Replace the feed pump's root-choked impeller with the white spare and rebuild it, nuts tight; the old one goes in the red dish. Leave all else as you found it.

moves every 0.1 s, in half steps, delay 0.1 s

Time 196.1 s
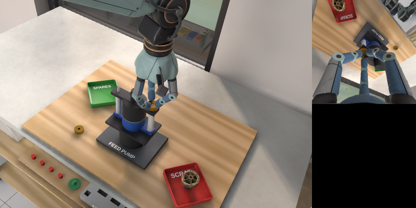C545 R507621372501600500419501559014t500486645i515506645m487508645e441529323

R500508500502622501500
R500508500500620503500
R500508500500620503500
R500508500502620501500
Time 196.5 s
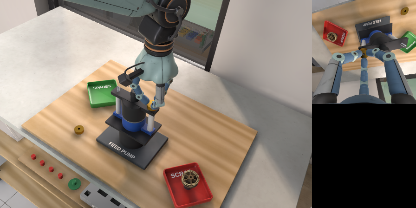C545 R507621372500600500496500600014t500486645i515506645m487508645e441529323

R500508500500620500500
R500508500500620500500t500504498m508495496
R500508500502622501500i491497496m507495496
R500508500502620501500
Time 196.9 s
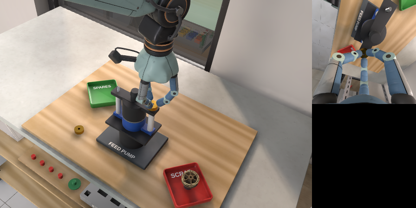C545 R507621372501600500576500565014t500486645i514506645m487508645e441529323

R500508500500620503500m508495496
R499508502500620503500t500505498i490496496
R499508502502620501500m509495496
R499508502500620500500
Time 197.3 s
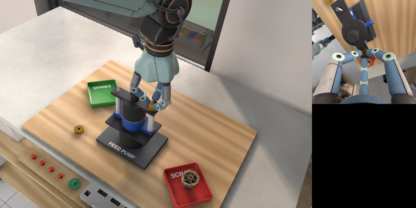C545 R507621372500600500598500481014t500486645i514506646m487508645e441529323

R499508502500620500500
R499510502502620501500
R499510502502618501500t500504498i492497496m507495496
R499510502502622501500t500503499m506496497
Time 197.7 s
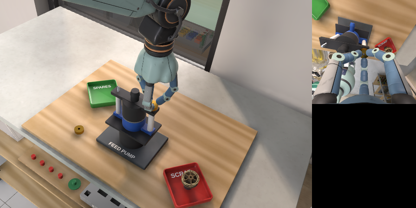C545 R507621372500600500547500412014t500486645i514506646m487508645e441529323

R499510502502622501500i493498497
R500508503502620501500i492498497
R500508503500618503500t500504498i491497496m507495496
R500508503500612503500t500503498
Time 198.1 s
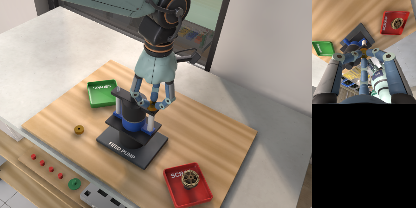C545 R507621372500600500460500408014t500487645i514506646m487509645e441529323

R499508502500570500500i492497497m506496497
R499508502500526500500
Rt500504498i490497496m508495496
Rt500505498i490497496m508494496
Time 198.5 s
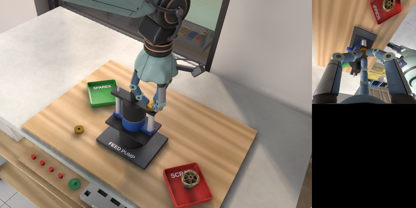C545 R507621372500600500433500425014t500486645i515506645m487508645e441529323

R500506503
R500498503t500502499i493498497m506496497
R500490503500492500500t500498501i498501500m501499500
R499488502500450500500t500495501i501503501m497501501
R500492500500406500500t500494502i502503501
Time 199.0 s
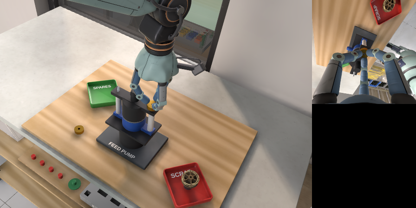C545 R507619372500600500455500411016t500484646i514508646m487508646e441529323

R500498500500386500500
R500500500500382500500m498501501
R500500500500380500500
R500500500500382500500i501500500
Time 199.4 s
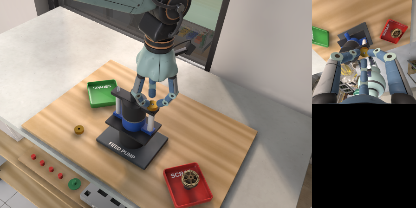C545 R507619372500600500531500405021t500481647i516510646m484510647e441529323

R500502500500382500500
R500502500500382500500
R500500500500382500500
R500500500500382500500
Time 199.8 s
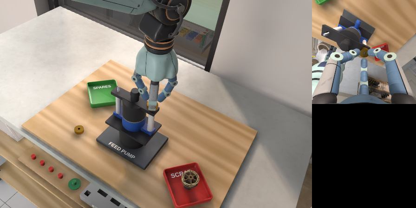C545 R507619372500600500594500465022t500481647i517510647m484510647e441529323

R500500500498382499500
R500500500498382499500
R500500500500382500500
R500500500500382500500
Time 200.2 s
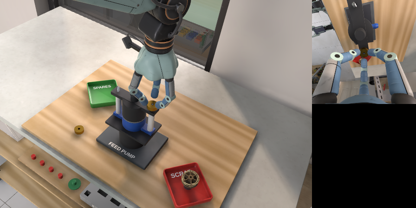C545 R507619372500600500586500552022t500481647i517510647m484510647e441529323

R500500500500382500500
R500500500500380500500
R502500501498380499500
R500500500498382499500
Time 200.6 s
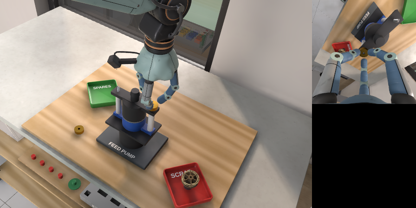C545 R507619372500600500513500599022t500481647i517510647m484510647e441529323

R500500500500382500500
R500500500500382500500
R500500500498382499500
R500500500498382499500
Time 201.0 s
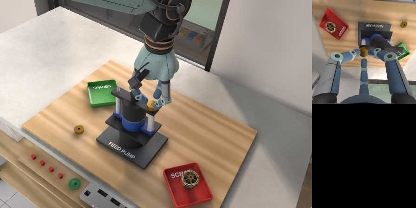C545 R507619372500600500423500564022t500481647i517510647m484510647e441529323

R500500500500382500500
R500500500500382500500
R500500500501382498500
R500500500501390498500
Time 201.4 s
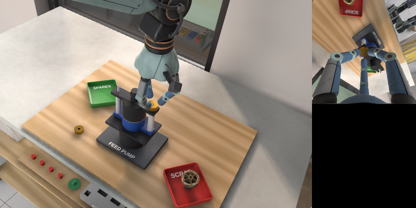C545 R507619372500600500400500491022t500481647i517510647m484510647e441529323

R500500500498430499500
hold
R500500500500496500500
hold
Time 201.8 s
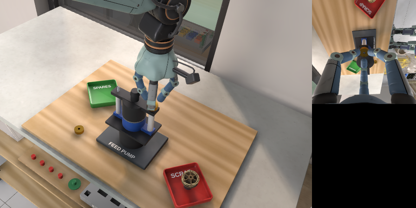C545 R507619372500600500408500461022t500481647i517510647m484510647e441529323

hold
R500510500t500501500i499500500m501499500
R500520500500508500500t500505498i495497498m505497498
R500514500500550500500t500501500i499500500m501499500
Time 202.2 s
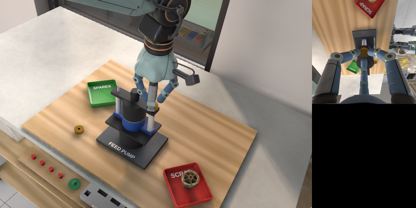C545 R507621372500600500407500463020t500482646i516509646m485509647e441529323

R500506500502596501500t500503499i496498499m504497498
R500506500502616501500t500504498i493497497m506495497
R500506500500620500500t500505498i493498497
R500506500499620502500i494498497m506496497
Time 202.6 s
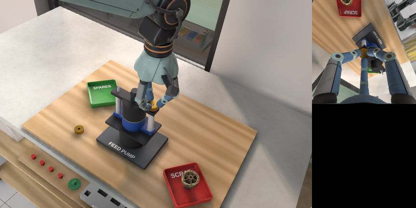C545 R507621372501600500408501539016t500485645i515507645m487508646e441529323

R500508500500620503500i494498498m506496497
R500508500502620501500t500503499i493498498m506496497
R500508500502620501500t500504499i492497497m507495497
R500508500500620503500t500504498i491496496m508495495
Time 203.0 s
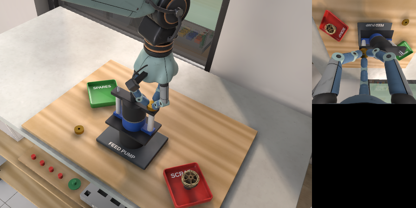C545 R507621372501600500474500597013t500486645i514507645m487508645e441529323

R500508500500620503500
R500508500500620500500
R500508500500620500500
R500508500502620501500
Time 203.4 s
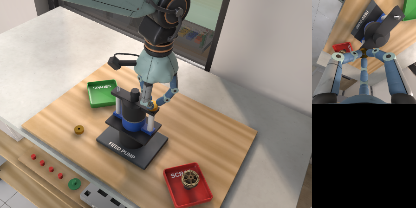C545 R507621372501600500568500573013t500486644i514507645m487508645e441529323

R500508500502620501500
R500508500500620503500
R499508502500620503500
R497508500500620500500
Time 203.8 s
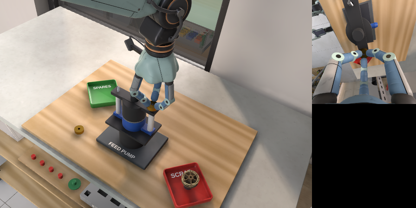C545 R507621372500600500600500493013t500486644i514507645m487508645e442529323

R497508500500620500500
R499508502502620501500
R499508502502618501500
R499508502502620501500
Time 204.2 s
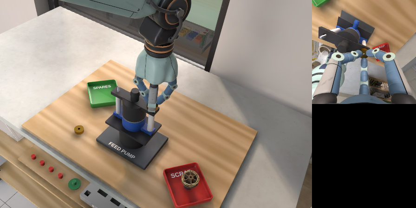C545 R507621372500600500566500425013t500486644i514507645m487508645e441529323

R499508502500620503500
R499508502500620503500
R499508502500620500500
R500508503500620500500
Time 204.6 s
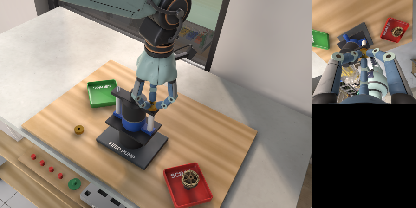C545 R507621372500600500482500402014t500486644i514507645m487508645e441529323

R500508503502612501500
R500508503502572501500
hold
hold
